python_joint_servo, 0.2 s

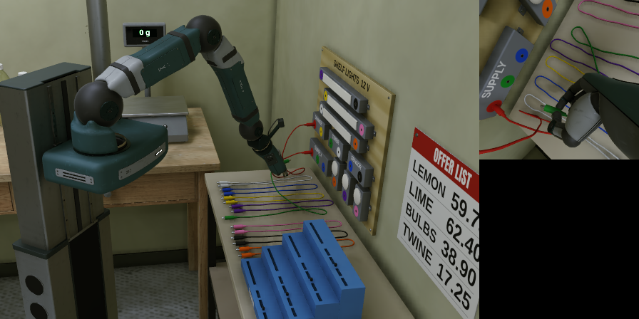R joints -64 60 96 -11 129, 329 599 91, -9 90 -43, 54 -32 -78, 0, tips 18 35 107, 18 55 109, 7 45 63. Torso joints 810. Base. Camera 879 -1002 854, -37 83 -41, 91 41 2
arm.servo_j([-1.123, 1.050, 1.668, -0.201, 2.244])
arm.gripper.move(0.000)
arm.move_thumb(0.018, 0.035, 0.107)
arm.move_index(0.018, 0.055, 0.109)
arm.move_middle(0.007, 0.045, 0.063)
torso.move(0.810)
base.move(0.000, 0.000, 0.000)

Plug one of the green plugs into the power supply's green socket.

arm.servo_j([-1.127, 1.089, 1.500, -0.008, 2.471])
arm.move_thumb(0.021, 0.060, 0.089)
arm.move_index(0.024, 0.031, 0.089)
arm.move_middle(0.007, 0.045, 0.062)
